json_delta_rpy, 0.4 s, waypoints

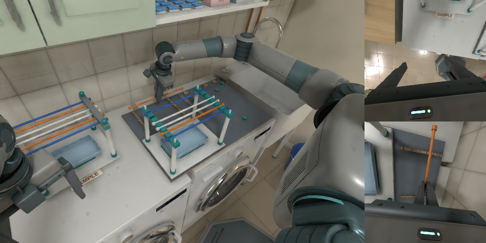R 749 -176 127, 21 -6 -97, 93 -30 22, 7. L 532 435 265, 0 0 -100, 0 -100 0, 128. Base. Camera 232 421 736, 37 -61 -70, -81 -58 7

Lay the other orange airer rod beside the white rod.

{"right": {"position": {"x": -120.9, "y": 43.4, "z": 132.8}, "rotation": {"roll": -0.3, "pitch": 0.0, "yaw": 0.1}, "grip": 0.03}, "left": {"position": {"x": 0.2, "y": 0.1, "z": -0.1}, "rotation": {"roll": 0.1, "pitch": -0.1, "yaw": 0.0}}, "base": {"forward": -0.1, "left": -0.1, "turn_left": 0.0}}
